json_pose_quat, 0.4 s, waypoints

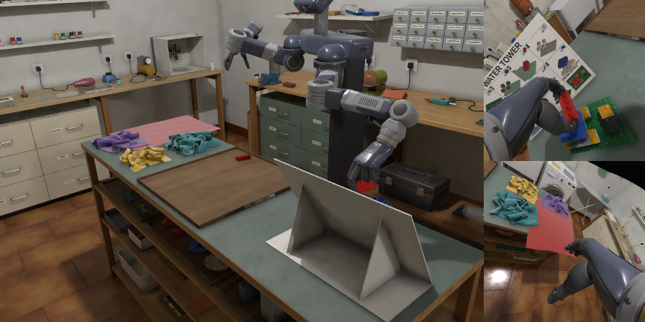R 302 -497 311, 0 0 -100, 100 0 0, 96, tips 15 -12 123, 21 106 124, 4 106 125, -13 107 122, -28 104 102. L 203 737 149, 0 -1 -100, -98 -19 0, 58, tips 14 -10 124, 24 -83 125, 6 -83 125, -10 -43 56, -22 -42 51. Base. Camera 790 1713 707, -20 -90 -39, -97 23 -5
{"right": {"position": [0.302, -0.497, 0.311], "rotation": [0.000, -0.707, -0.707, -0.001], "gripper": 0.096, "thumb": [0.015, -0.012, 0.123], "index": [0.021, 0.106, 0.124], "middle": [0.004, 0.106, 0.125], "ring": [-0.013, 0.107, 0.122], "little": [-0.028, 0.104, 0.102]}, "left": {"position": [0.203, 0.737, 0.149], "rotation": [0.003, 0.770, -0.638, 0.001], "gripper": 0.058, "thumb": [0.014, -0.010, 0.124], "index": [0.024, -0.083, 0.125], "middle": [0.006, -0.083, 0.125], "ring": [-0.010, -0.043, 0.056], "little": [-0.022, -0.042, 0.051]}, "base": [0.000, 0.000, 0.000]}

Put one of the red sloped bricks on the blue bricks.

{"right": {"position": [0.302, -0.498, 0.311], "rotation": [-0.001, -0.707, -0.707, 0.002]}, "left": {"position": [0.176, 0.782, 0.139], "rotation": [0.000, 0.723, -0.691, -0.001], "gripper": 0.044, "thumb": [0.017, -0.040, 0.119], "index": [0.023, -0.068, 0.123], "middle": [0.006, -0.069, 0.122], "little": [-0.021, -0.040, 0.053]}, "base": [-0.001, 0.000, 0.001]}
